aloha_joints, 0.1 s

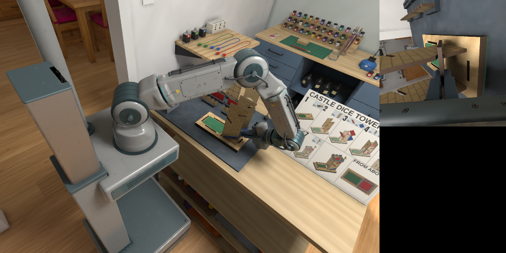R joints 34 64 -14 81 44 94 -74, 475 -208 77, -9 86 -50, 5 -50 -86, 5. Torso joints 559. Base. Camera -187 -489 754, 52 48 -71, 73 -67 9
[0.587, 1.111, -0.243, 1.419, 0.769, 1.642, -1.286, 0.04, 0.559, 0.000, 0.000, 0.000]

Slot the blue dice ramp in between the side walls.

[0.581, 1.107, -0.240, 1.435, 0.771, 1.628, -1.288, 0.00, 0.559, 0.000, 0.000, 0.000]
